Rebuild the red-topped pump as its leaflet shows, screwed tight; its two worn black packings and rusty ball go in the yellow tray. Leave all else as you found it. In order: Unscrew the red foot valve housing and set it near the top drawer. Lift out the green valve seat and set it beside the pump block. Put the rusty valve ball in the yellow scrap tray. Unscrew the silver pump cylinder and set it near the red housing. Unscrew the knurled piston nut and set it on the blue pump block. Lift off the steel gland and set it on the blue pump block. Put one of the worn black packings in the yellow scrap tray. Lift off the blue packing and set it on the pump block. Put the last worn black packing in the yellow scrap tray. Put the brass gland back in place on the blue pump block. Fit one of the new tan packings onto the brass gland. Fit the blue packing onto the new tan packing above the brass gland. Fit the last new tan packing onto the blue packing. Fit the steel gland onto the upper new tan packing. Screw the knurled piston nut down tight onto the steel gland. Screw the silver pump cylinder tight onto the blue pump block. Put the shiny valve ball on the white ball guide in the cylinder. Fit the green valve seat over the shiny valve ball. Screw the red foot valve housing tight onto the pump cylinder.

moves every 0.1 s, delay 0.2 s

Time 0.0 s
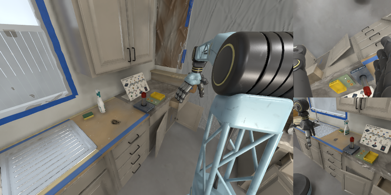C530 R578588411500600500404500473152t500408676i530590678m500590678r470590678e551509299 E485530

hold
B503500498
B510500493
B522500486
B533499479
R501501502 B544499472
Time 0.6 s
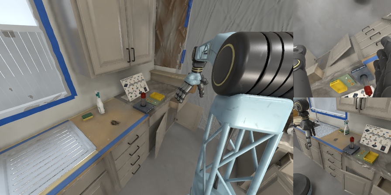C529 R578587411500600500404501473152t500408676i530590678m500590678r470590678e551509299 E485530

B552498466
B560498462
B566498458
B571497456
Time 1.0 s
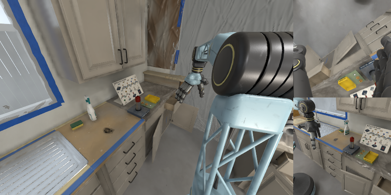C529 R579588411500600500404501473152t500408676i530590678m500590678r470590678e552509299 E485530

R500500500 B573497453
B573497453
B572497455
B569497455
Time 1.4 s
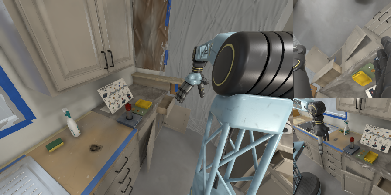C530 R579588411500600500404500473152t500408676i530590678m500590678r470590678e551509299 E485530

B564497459
B557498465
B549498470
B540499476
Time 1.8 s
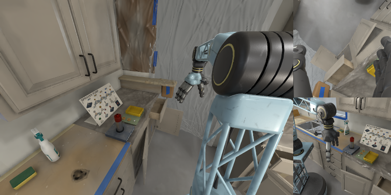C530 R579588411500600500404500473152t500408676i530590678m500590678r470590678e551509299 E485530

B530499481
R499499499 B518499489
hold
hold
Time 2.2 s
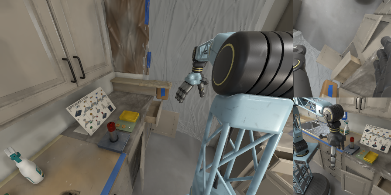C530 R579588411500600500404500473152t500408676i530590678m500590678r470590678e552509298 E485530

hold
hold
B500500500
E512507
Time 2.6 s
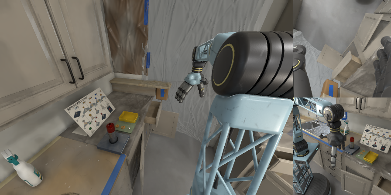C530 R578588411500600500404500473152t500408676i530590678m500590678r470590678e551509299 E485530

E538522
E569540
E590552
E588551
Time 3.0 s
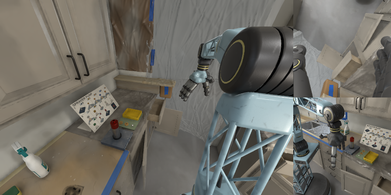C533 R598586402500600500401500483152t500408676i530590678m500590678r470590678e559508294 E491534

E563536
hold
hold
hold
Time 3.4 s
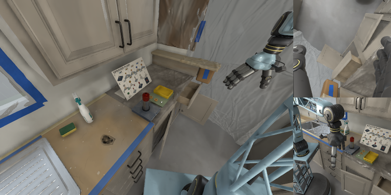C543 R645582368500600500401500513152t500408676i530590678m500590678r470590678e576504276 E509544

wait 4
Ri500505498r500505498
Ri500516492r500516492
Ri500522488r500522488
Ri500522486r500522486
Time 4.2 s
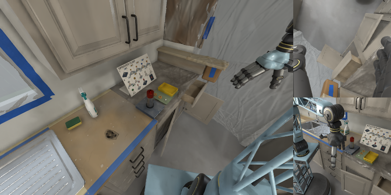C543 R647582366500600500401500515152t500408676i530593677m500590678r470593677e577504275 E510544

Ri500516489r500516489
Ri500512491r500512491
Ri500508494r500508494
Ri500505496r500505496
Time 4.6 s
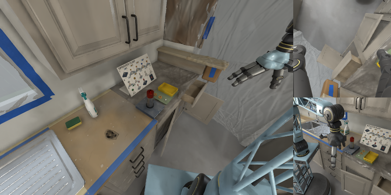C543 R647582366500600500401500515152t500407676i530618662m500590678r470618662e577504275 E510544

R499500500t500502500m500499500
R494500502500505500500t500505500i500501499m500495500r500501499
R487500504500511500500t500508500m500492500
R475499507500521500500t500509500m500491500
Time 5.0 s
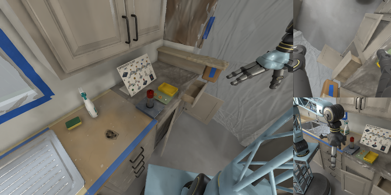C543 R647582367500600500401500517152t500410676i530624657m500588678r470624657e576504275 E510544

R464499510500530500500t500510500m500490500
R457499512500535500500t500509499m500490499
R457500512500535501500t500508499m500490499
R458500512500535501500t500506500m500490500
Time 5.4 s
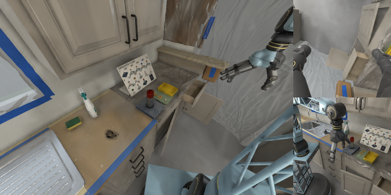C543 R634582370501600500414501552130t500421676i530624657m500575679r470624657e572503273 E510544

R458500512500535501500t500506500m500490500
R458500512500535500500t500507500m500489500
R458500512500535500500t500508500m500489500
R458500511500535501500t500508500m500489500
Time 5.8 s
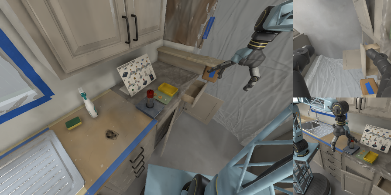C544 R617582375500600500449500586110t500429676i530624657m500562678r470624657e567502271 E510544

R458500512500535501500t500508500m500488500
R459500512500535501500t500509500m500488496
R459500512500535500500t500509500m500495500
R458501512500535500500t500509500m500496497
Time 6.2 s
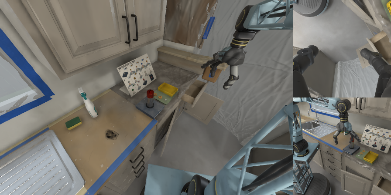C543 R601582380500600500495500600087t500438676i530624657m500548677r470624657e564502270 E510544

R458502512500535500500t500509500
R458504512500535501500t500509499m500498497
R459506512500535501500t500509495
R460508512500534500500t500505500i500498501m500491498r500498502
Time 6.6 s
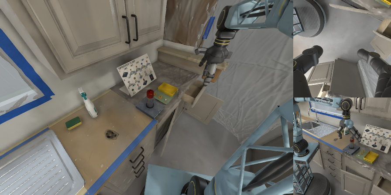C543 R584583384500600500543500590072t500448676i530624657m500543674r470624657e562502272 E510544

R460510512500534500500t500500501i500501500m500501500r500501500
R459511512500534500500t500502497m500502500
R458512511501535501500t500502496
R458513512501535500500
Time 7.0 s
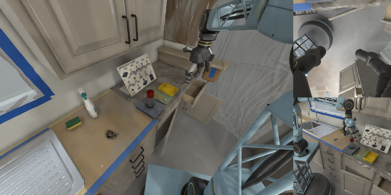C543 R567587389501600499580500560066t500452675i530625657m500542673r470625657e561502275 E510544

R459513511500535500500
R459513512500535500500
R459513512500535501500
R458513512500535501500
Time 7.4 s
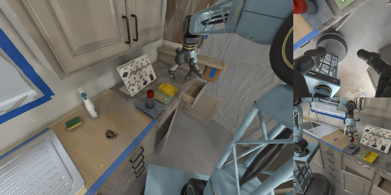C544 R551592394501600499599499516066t500454671i530625656m500543673r470624658e558503280 E510544

R458513512500535500500
R458514512500535500500
R458513512501536500500
R458513512501536500500
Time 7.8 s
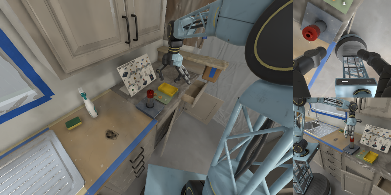C544 R534597398501600499595499467066t500454671i530625656m500543673r470624658e555505288 E510544

R458513512500536500500
R464512510500530501500
R475508508501522501500
R483506505501515500500
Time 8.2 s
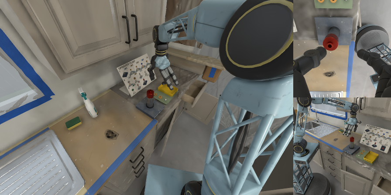C544 R518603403500600499569499427066t500454671i530625656m500543673r470624658e549508295 E510544

R485505504500513500500
R483506505500513500500
R484506505500514500500
R487505503500511500500e484503503
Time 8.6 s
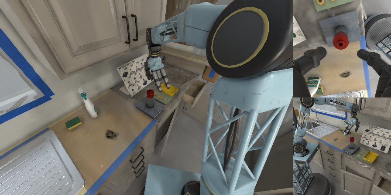C544 R511605405500600500552499415066t500454671i530625656m500543673r470624658e546510298 E510544

R491505502500508500500e477502499
R492503502500506500500e475502496
R494502501500505500500e476502496
R495502502500505500500e476503496
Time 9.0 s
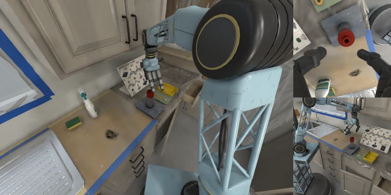C543 R506607406500600499541499409066t500454671i530625656m500543673r470624658e539511299 E510544

R495501501500504500500e480502496
Re489502497
hold
hold
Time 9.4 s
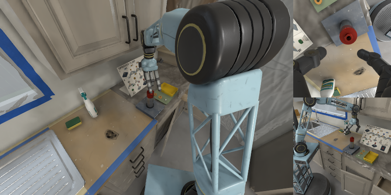C543 R504607407500600499536499407066t500454671i530625656m500543673r470624658e531512298 E510544

hold
R505507496
R511515491
R513529490501500500500
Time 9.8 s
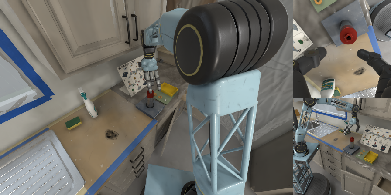C544 R505608406500600499536499407066t500454671i530625656m500543673r470624658e531512297 E510544

R510539492
R505546496
R502545499t500502497m500498497
R500534500t500506492m500495492
